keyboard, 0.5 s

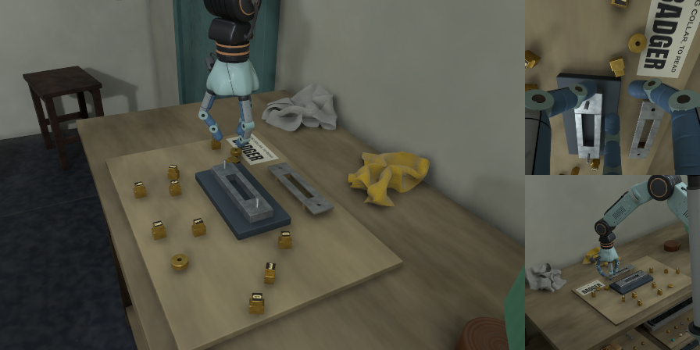R -41 356 709, 1 100 0, 100 -1 5, 40, tips 0 -28 147, 24 14 146, -24 14 147. Base. Camera 449, 3 53 84, 100 -5 0

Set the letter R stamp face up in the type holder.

> a1 f12 w13
